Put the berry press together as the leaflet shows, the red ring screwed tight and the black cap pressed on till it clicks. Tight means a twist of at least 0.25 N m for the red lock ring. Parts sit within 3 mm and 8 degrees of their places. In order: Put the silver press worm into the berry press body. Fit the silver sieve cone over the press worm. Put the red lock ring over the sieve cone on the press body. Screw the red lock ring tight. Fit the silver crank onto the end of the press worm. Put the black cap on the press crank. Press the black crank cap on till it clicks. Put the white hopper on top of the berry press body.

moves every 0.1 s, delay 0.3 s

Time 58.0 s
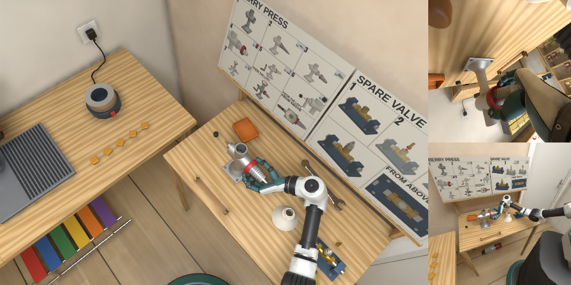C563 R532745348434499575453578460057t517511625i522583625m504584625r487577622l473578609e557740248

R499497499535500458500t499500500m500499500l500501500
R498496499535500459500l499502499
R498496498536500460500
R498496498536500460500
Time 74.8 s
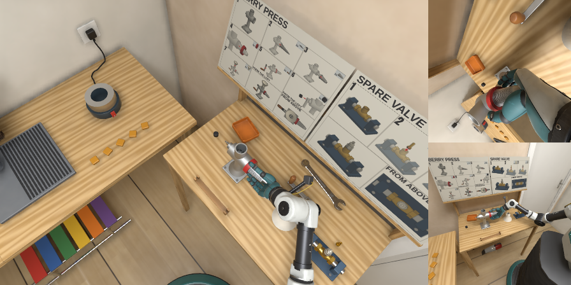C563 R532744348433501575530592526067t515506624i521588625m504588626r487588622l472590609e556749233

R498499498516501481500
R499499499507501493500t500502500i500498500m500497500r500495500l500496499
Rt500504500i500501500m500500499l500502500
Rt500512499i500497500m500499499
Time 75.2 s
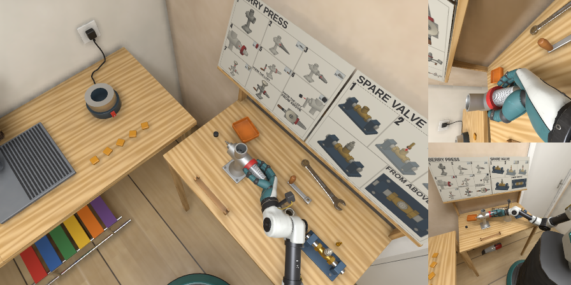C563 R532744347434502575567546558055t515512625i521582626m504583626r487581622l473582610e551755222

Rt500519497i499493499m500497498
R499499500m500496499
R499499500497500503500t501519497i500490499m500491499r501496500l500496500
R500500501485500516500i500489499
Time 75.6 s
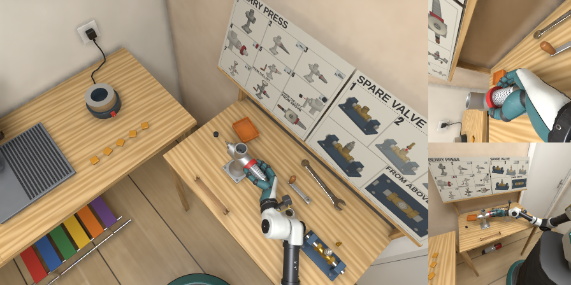C563 R532743347434501575568542559054t515514625i521581626m504583625r487580622l472582609e550756220

R500501502473500531500r500497500
R500501502465500539500
R500501501464500541500
R500502501463499542500
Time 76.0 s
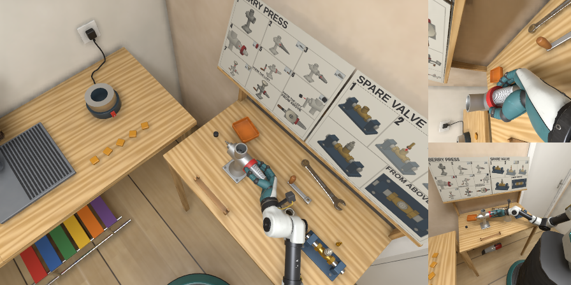C563 R532744347434501575561560553052t516514624i522580625m504582625r488576622l472578609e551755222

R499502500463499542500
R499501500463499541500
R498501500463499541500
R497501499464500541500
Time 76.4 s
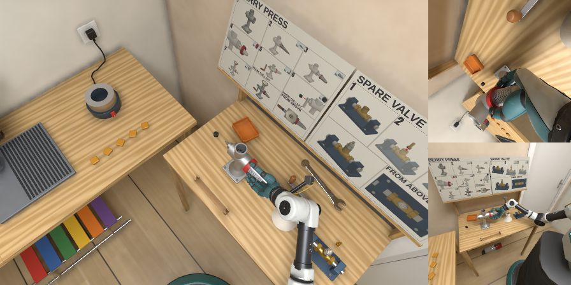C563 R532744348434499575512599511052t516514624i521580625m504582625r487576622l472578609e556748234

R497500498466500539500t500515498i499494499m501495499
R497499499477500527500t500505500i500498500m500498500
Rt500499500i500501500m500501500r500501500l500501500
R498498499511500488500t501497500i500503500m500503500r500504500l500504500
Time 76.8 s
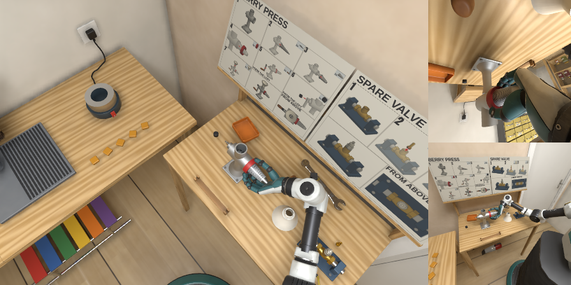C563 R532745348434499575456581462052t515514624i521580625m504582625r487576622l472578609e557741246

R499497500527500470500t501495500i500505500m500505500r500506500l500505500
R499496500534500460500t500492500i500507500m500506500r500511500l501507500
R499496499536500458500t500494500i500504500m500502500l501506500
R500496499536500458500t500498500
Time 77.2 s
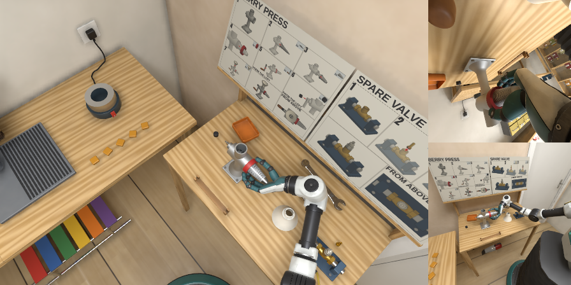C563 R532746348434499575453578460057t515511624i521582625m504584626r487579622l472581609e556739248

R500496499535500459500
R499495499535500459500l499502500
R497496498536500459500
R497497498536500459500
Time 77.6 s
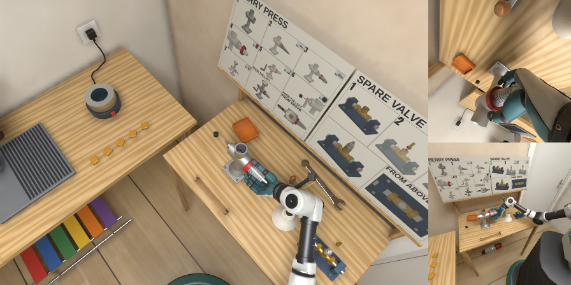C563 R532745348434500575509599508067t515505624i521587625m504588626r487588622l473588609e557746238

R497497498533500462500t500506500i500494500m500494500r500494500l500495500
R498498498523501474500t500512500i500488500m500488500r500488500l500489500
R499499499512501487500t500511500r500489500l500490500
R499498500t500502500i500499500m500500499r500496500l500497500
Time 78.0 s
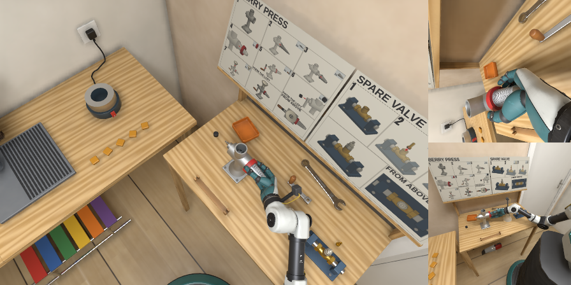C563 R532744348434502575559563551066t515506625i521587625m504587626r487588622l472589609e553753225

Rt500509499i499498500m501499499
Rt501517498i499494499m501498499
Rt501517498m500496499
Rt501519497i500489499m500492499r500497500l500497500
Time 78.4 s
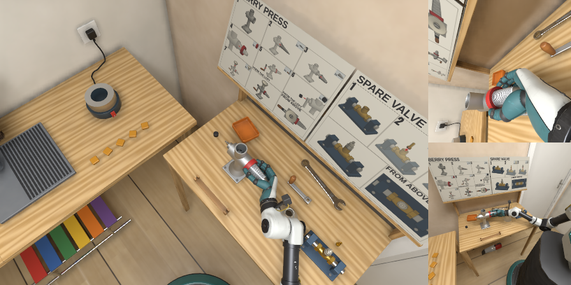C563 R532744348434502575569542559055t515511625i521580626m503582626r487577622l472579610e550756221

R499500500497500503500t502528494i500484498m500489498
R499500500493500509500t503533492i499481497m501487498
R500500500489500513500t503535491i499481496m501487497r500498500l500498500
R500500500487500514500i499480496
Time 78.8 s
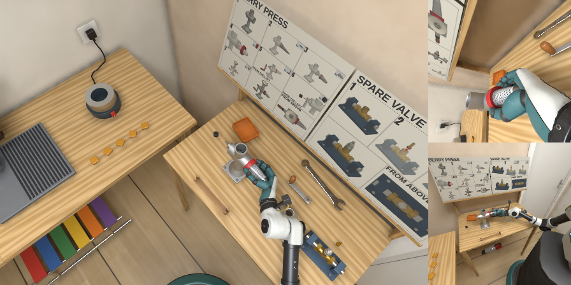C563 R532744348434501575569543559052t515514624i521580625m504582625r487577622l472578610e550756221

R499500501487500515500
R499500501487500515500
R499500500487499514500
R499500500487499514500
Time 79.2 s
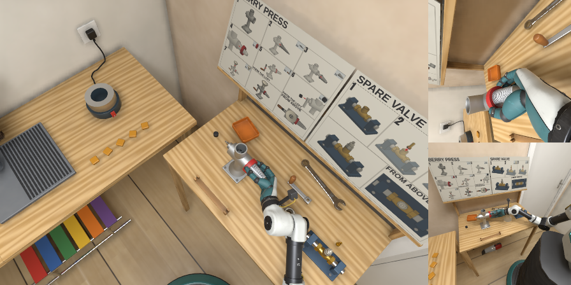C563 R532744348434501575559563551051t515514624i522579625m504582625r487574622l472576610e552754223

R499500500487500515500
R499500500487500515500t504535491m500487498r501495499
R499500500487500514500
R498500499487500515500
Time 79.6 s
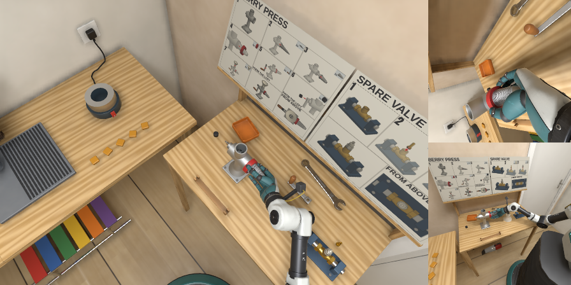C563 R532744348434500575544582538051t515514624i523579625m504582625r487574622l472576610e554752227

R498500499487500515500
R498500499486499515500
R497500499486499515500
R497500498487500515500t505535491i497484497
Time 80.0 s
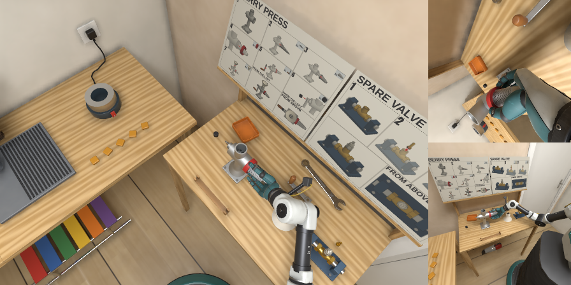C563 R533744348434500575525594522050t515514624i523578625m504581626r488574622l472576610e556749232

R497500498488500513500
R496500498491499510500t508535491
R496499497494499507500
R498497498502500497500
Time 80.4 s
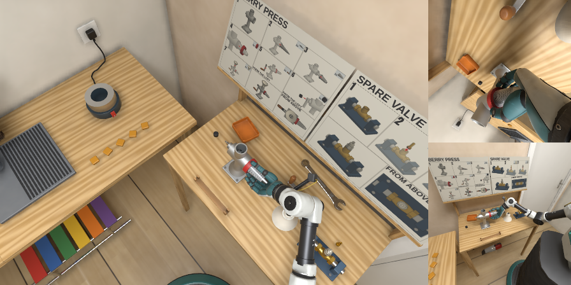C563 R533745348434500575505600505050t512514624i523577625m505581626r488575622l472576610e557747236

hold
Rt509535491r500493498
R498498499
hold
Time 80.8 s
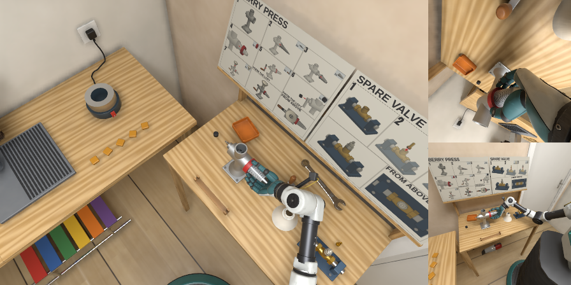C563 R533745349434500575504600503049t514515624i522577625m504581626r487576622l472576610e557746238

R498498499498500502500
R497498499496500504500
R497498499495500506500
R497498498494500507500
R497498498495500506500
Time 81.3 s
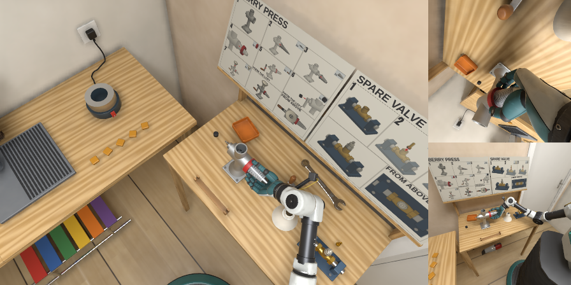C563 R533745349434500575504600503049t516515624i522577625m504582626r487575622l472576610e557746237

R496498498497499504500t502531491m500486497
R496497497
Rt497529492
hold
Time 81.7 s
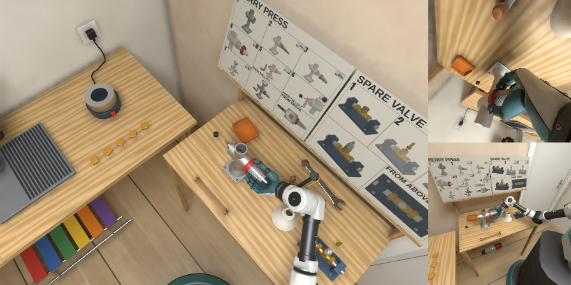C563 R534745349435500576496600497044t522519624i522575625m504581626r487576622l472576610e558745239

R498498499500500500500
Rt496529492
R498498498
hold
Rt496526493i499488498m501488497r502493499
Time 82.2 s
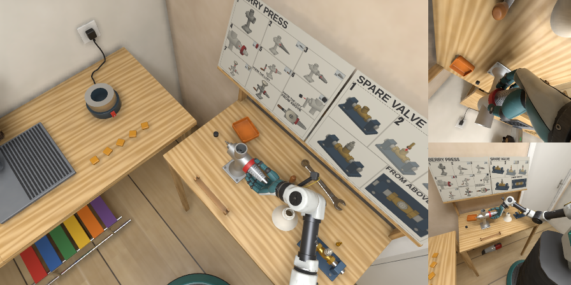C563 R534745349435500576496600497044t521519624i522574625m504581626r486576622l472576610e558745239

Rt498512498i499495499m500494499r501497500
Rt501500500i500501500m500501500r500501500
Rt500498500i500503500m500503500r500502500l500503500
Rt500496500i500504500m500505500r500504500l500505500
Rt498486500i499513500m500512500r500512500l500513500
Rt495483499i499516499r500513500l501512499
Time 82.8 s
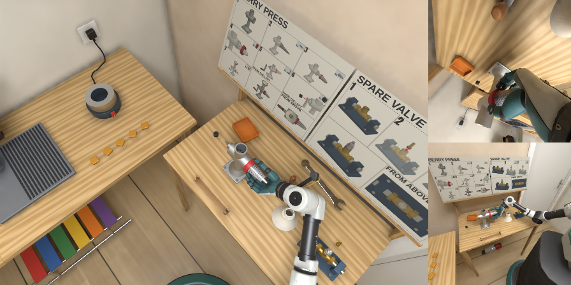C563 R534745349435500576495600497047t521517625i522576625m504582626r487577622l472576610e558745239

Rt496490500i499511500m500503500
Rt497498500i500503500m500498499r501503499l500504499
R505497490499499500500
R514497478t499502500
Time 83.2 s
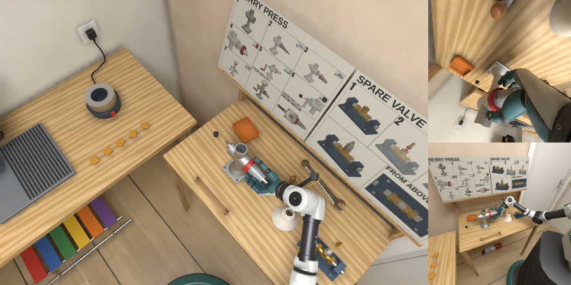C563 R534745349435500576495600496075t518502624i521591625m504593626r487590622l473589609e558745239

R524496467497500498500i500499500
R529494462495500496500
R527493465494500495500
R521494473494500495500
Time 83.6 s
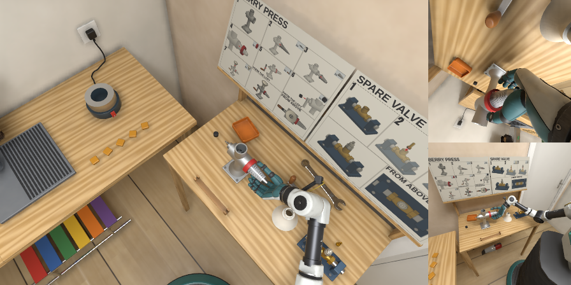C563 R538745343434501575495600495073t516503625i521591625m504590625r488591621l472593608e561745236

R512495485
R504497494499499498500
hold
hold
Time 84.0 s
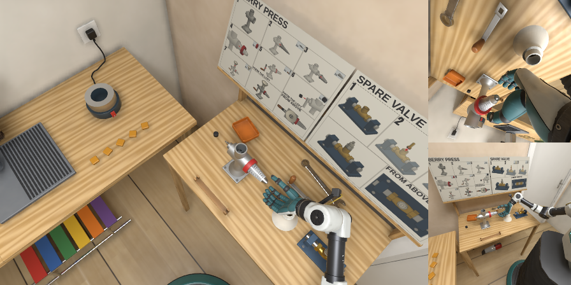C563 R548743330435512575502599487073t515503624i521591625m504591625r488591621l472593608e574740225

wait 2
Rt500498500i500503500m500502500r500497500
Rt500493500i501508501m501506501r500481495l502488503
Rt500488500i502512500m502511501r501457477l505464497
Rt500488499i502510499m502513500r502455454l507447474
